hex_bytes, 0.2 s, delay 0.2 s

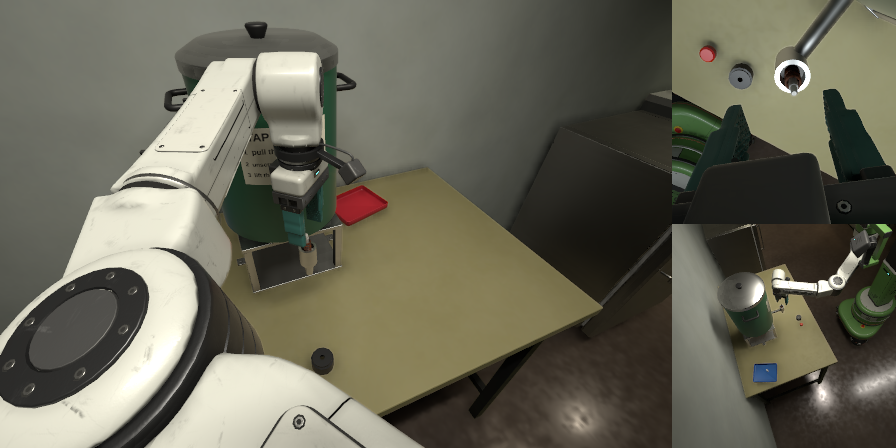R -50 338 397, 1 100 0, 37 0 93, 58. Base. Head -20 40. Camera 607, 0 64 76, 100 0 0

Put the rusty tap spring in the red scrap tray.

8088098C67F87FF80362A800800800800800
